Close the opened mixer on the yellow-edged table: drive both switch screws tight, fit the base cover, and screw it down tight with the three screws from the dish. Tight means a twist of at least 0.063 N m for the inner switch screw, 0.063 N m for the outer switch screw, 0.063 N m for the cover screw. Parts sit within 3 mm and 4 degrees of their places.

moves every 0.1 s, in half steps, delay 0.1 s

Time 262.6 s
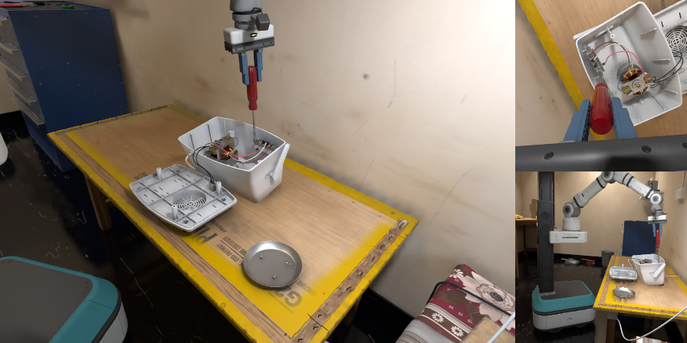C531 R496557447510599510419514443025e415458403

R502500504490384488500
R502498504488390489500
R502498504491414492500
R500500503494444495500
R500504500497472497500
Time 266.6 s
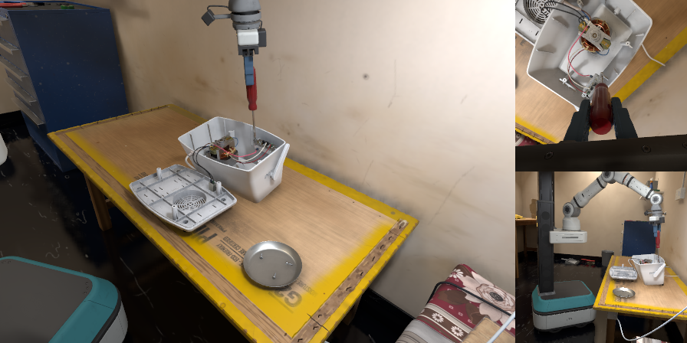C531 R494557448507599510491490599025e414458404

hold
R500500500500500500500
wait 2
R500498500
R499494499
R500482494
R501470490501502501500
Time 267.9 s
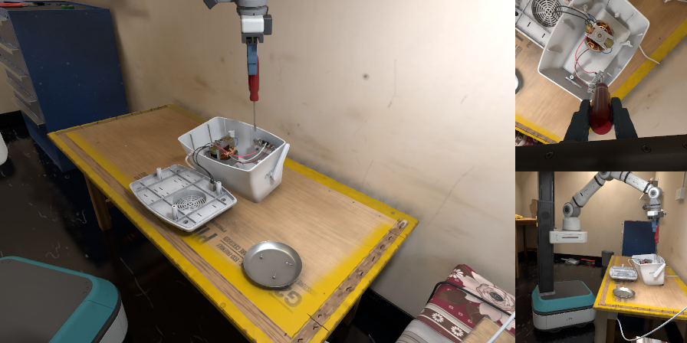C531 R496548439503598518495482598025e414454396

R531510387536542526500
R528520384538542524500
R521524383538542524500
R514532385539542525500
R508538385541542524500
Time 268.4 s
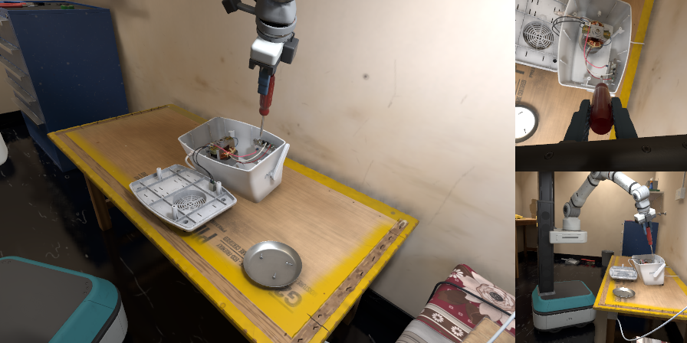C531 R504551409494587550538456581025e423459373

R501542387542542523500
R495546391543544524500
R488558399545544522500
R484568406545542522500
R477580419545540522500
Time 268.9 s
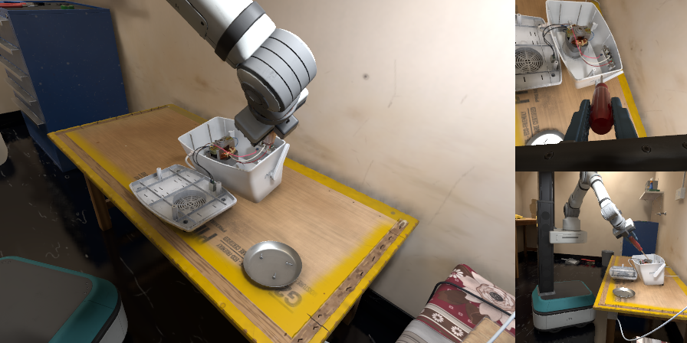C531 R504563380504560580574445538025e429471349

R474590434546540521500
R467600450546542521500
R465604462545542522500
R461608477545540522500
R457610493543540521500
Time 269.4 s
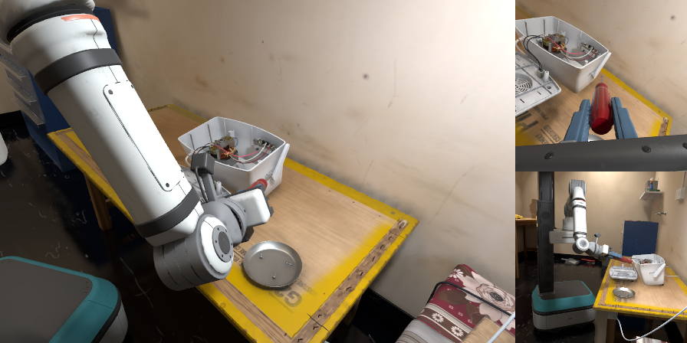C531 R497587363528526592589458485025e432493329

R456606509540540521500
R455602519538538521500
R456594524532536519500
R460584526526532516500
R472566521519524512500
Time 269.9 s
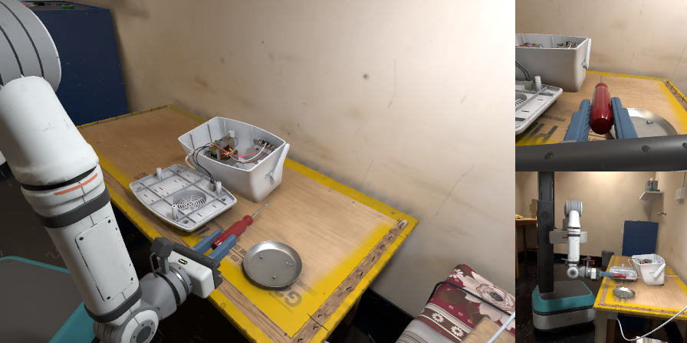C531 R485615365557503582581488443025e434521325

R482554516513516507500
R489538509507510504500
R493528505
R499518501
R501512501500500500511
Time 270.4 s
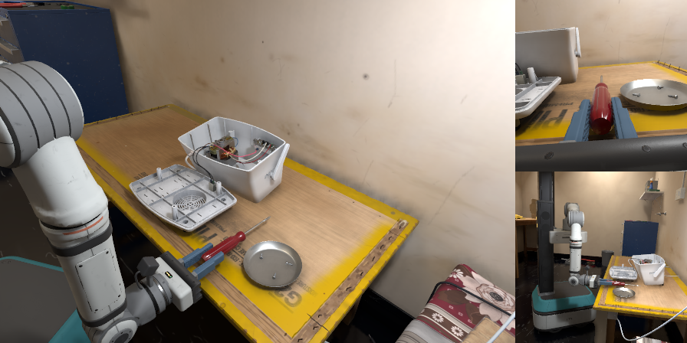C531 R480628369568499573573500432025e434535328

hold
hold
hold
hold
hold
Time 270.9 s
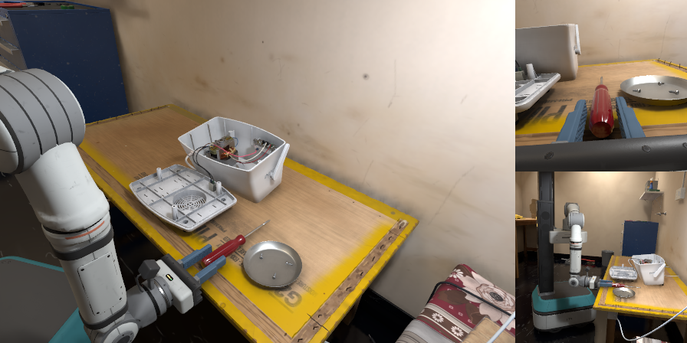C531 R480630369568499573573500432036e434537328

R495498493
R488492486500500500503
R476484475
R465478470
R451472471503500503500
R437468483507498507489
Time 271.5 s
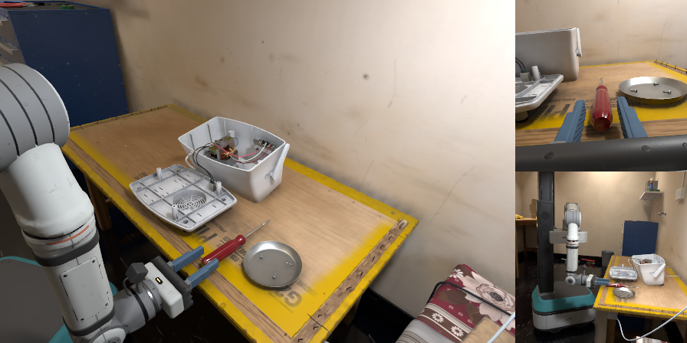C531 R476627364569499573573500431039e432533323

R423470510515498514500
R412474539522496520500
R403478566528496529500
R397480582531496531500
R394482587532496533500
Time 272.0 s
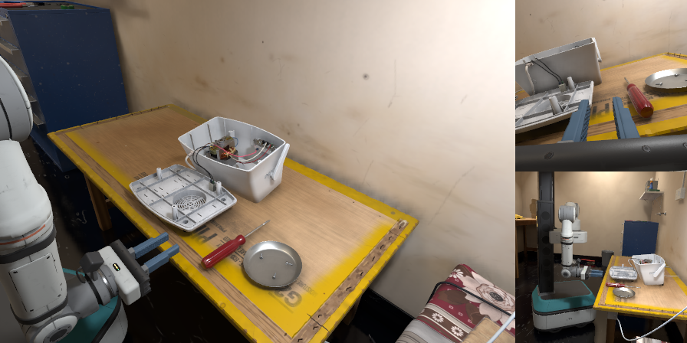C531 R454620369568499574572522434028e429528317

R396482583531496534500
R407482574528494532500
R423486562522494526500
R448490544515496516500
R468494525509498511500
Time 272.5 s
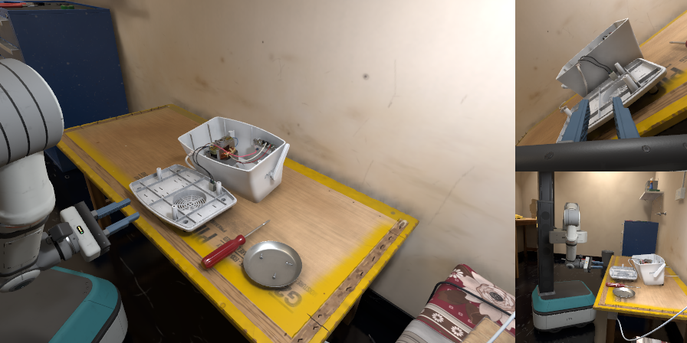C531 R429615389566500576562557446028e432533323

R486498512
hold
R500500500
hold
R500500500501500501500
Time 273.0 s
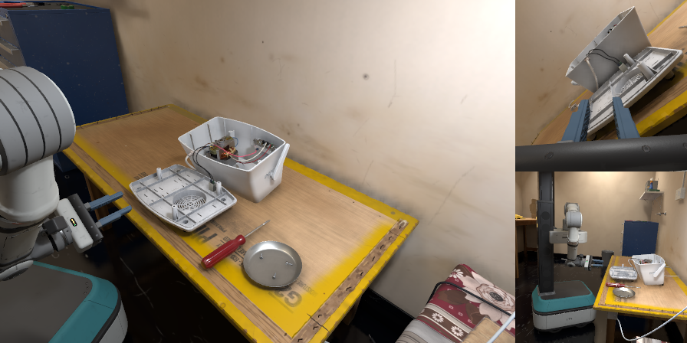C531 R424614392565501576559562449028e433535325

R501504501507500507500
R503510506515500516500
R506518508527500530500
R508526512538500544500
R510532515550500555500
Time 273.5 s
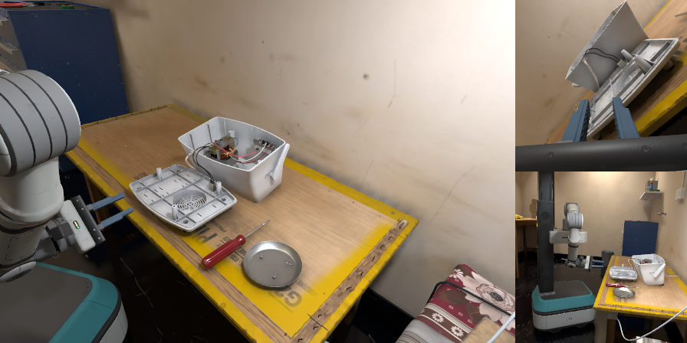C531 R425616393565500576551574456028e433537327

R512536519555500562500
R516534523547498555500
R521530528537500543500
R524522533524500527500
R527512536513500515500
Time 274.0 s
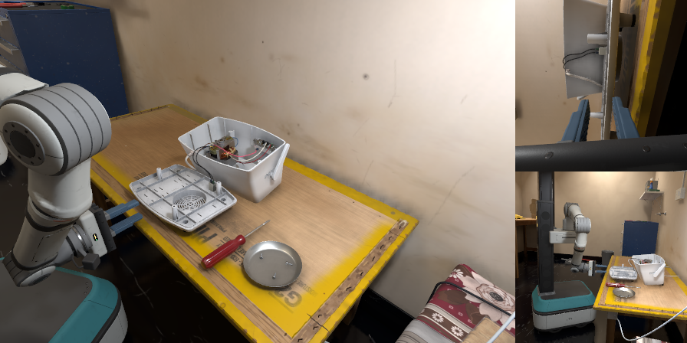C531 R429625399565500576507600494028e437544340

R530506533
R525502526
R518500519
R510498512500500500472
R506500505
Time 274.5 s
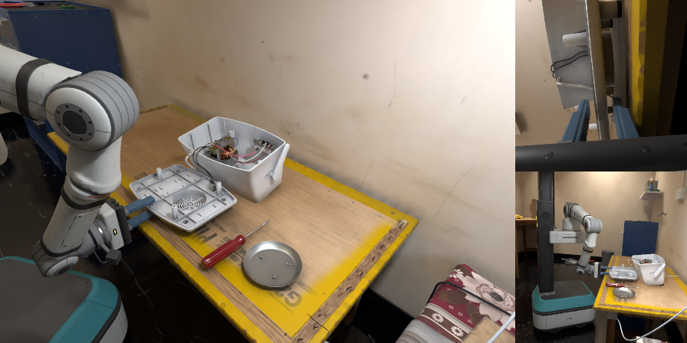C531 R435627406565500576500600500028e440543356

R501502501
hold
hold
hold
hold
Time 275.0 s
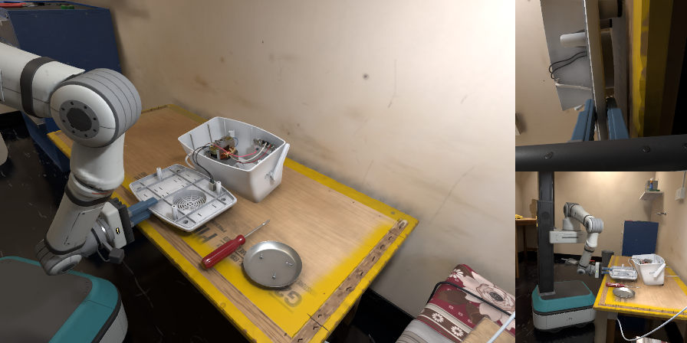C531 R436627407565500576500600499014e440543358

hold
R497496497
R494492495
R488484486
R481480477
R472474463
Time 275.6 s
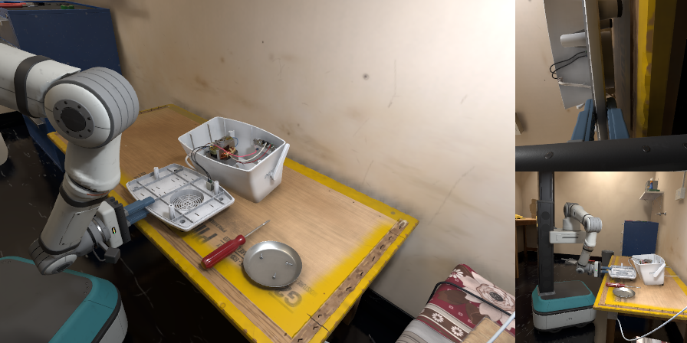C531 R434625405565501576500600499014e440542355

R464470453498502496500
R460460449493502490500
R460448449488500483500
R469434457478500471500
R478426468466500457500
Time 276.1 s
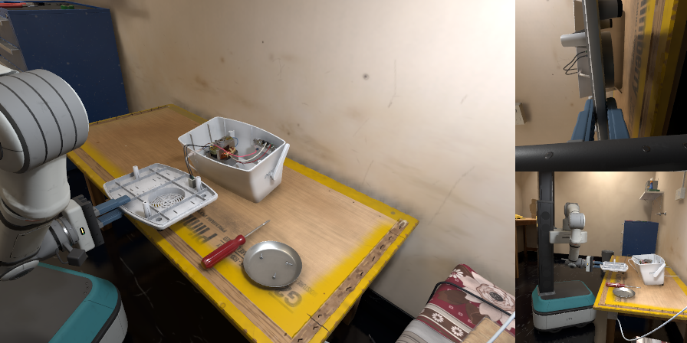C531 R424614393565501576508599492014e434537329

R488424481453500445500
R498424487447500437500
R503432494442500430500
R504440496442500427500
R504452496441500426500
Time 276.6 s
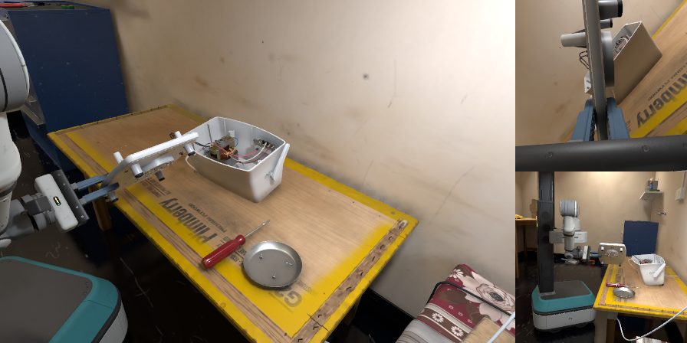C531 R423596389565500576557567451014e430519318

R504464496441500426500
R505474494441500426500
R508482494441500426500
R507488495442502427500
R508490497443502426500
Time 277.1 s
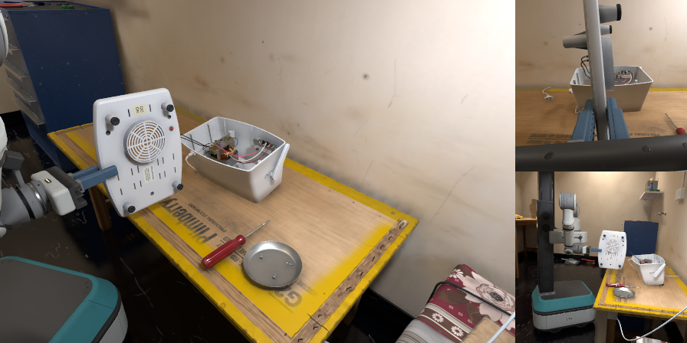C531 R425588387564499577576485437014e429509317

R513492498443502426500
R516492501441502426500
R520492508442502427500
R528490517444502429500
R541490532451504435500
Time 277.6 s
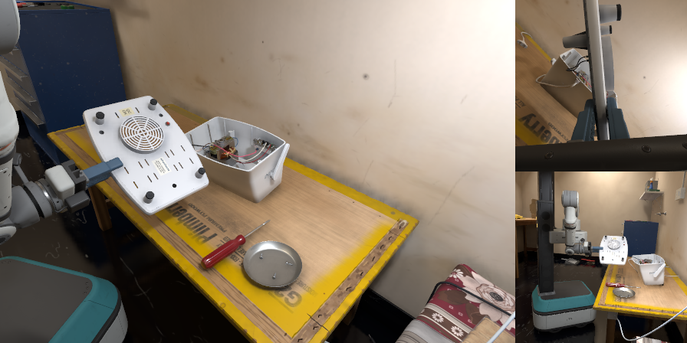C531 R429586388562496578539415464014e431506320

R554488548458502442500
R567488560470502456500
R575488567480500468500
R579492571489500482500
R582492573495500490500
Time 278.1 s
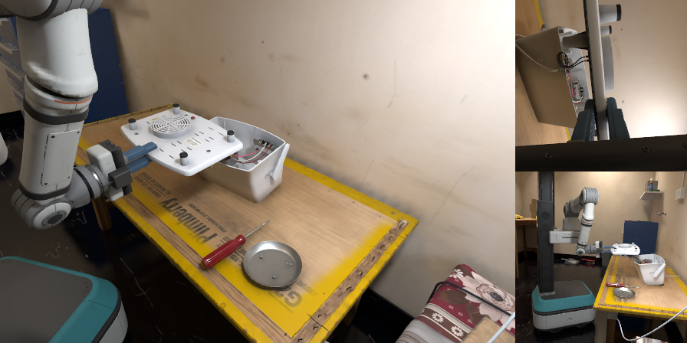C531 R445584403561493579498400493014e440500347

R582494573
R581494572
R573494562
R563496553
R545496537
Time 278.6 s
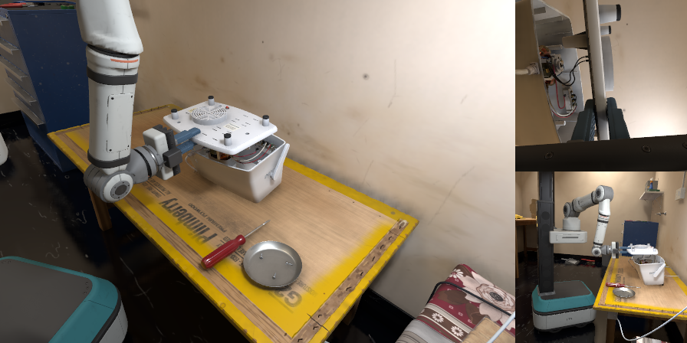C531 R466583421561493579495400495014e440494374

R529498524
R513498509
hold
hold
R500500500
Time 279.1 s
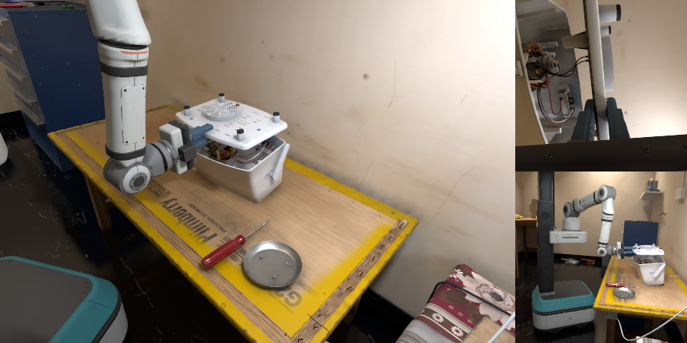C531 R471582426561493579496400495014e439493380

hold
R500504500
R500508500501498499500
R501516501500496497500
R503524503499494499500
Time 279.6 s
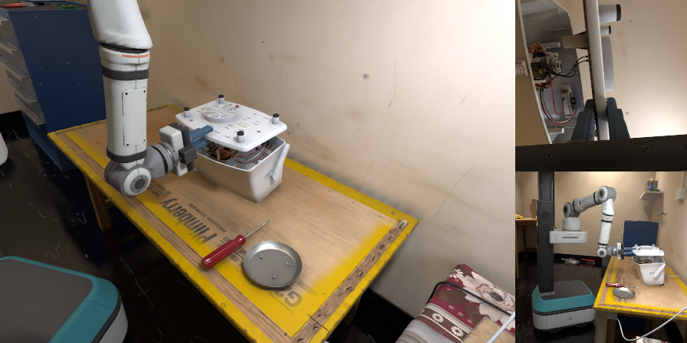C531 R471584426560493579496400495014e440494379

R503530503500494500500
R502532504501496499500
R502528504501498499500
R502524504500498500500
R501518501
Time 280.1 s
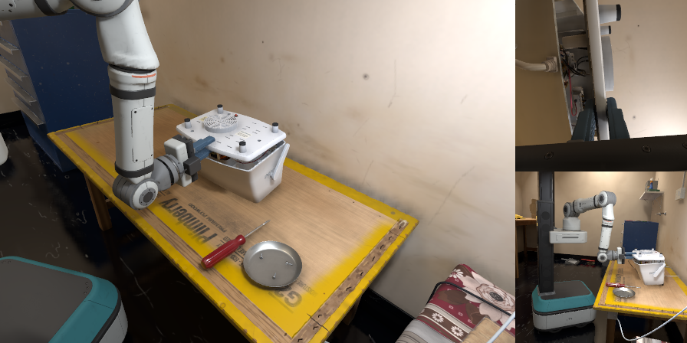C531 R471592427557493582495400495014e442501379

R501516501
R501510501
R501506501500500500510
R500498500500500500507
R499494499
